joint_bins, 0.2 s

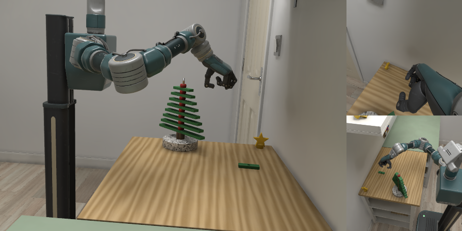R joints 78 56 -61 116 66 -81 66, 547 -135 243, 2 27 -96, 100 -9 0, 22, tips 16 21 106, 17 73 108, 6 43 74, -10 40 66, -21 39 60. Torso joints 629. Base. Camera 439 -1417 409, -4 98 -21, 100 5 5

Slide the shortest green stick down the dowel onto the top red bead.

123 125 123 127 107 120 157 57 128 128 128 128 128 128 128 128 128 128 128 128 128 128 128 128 128 128 128
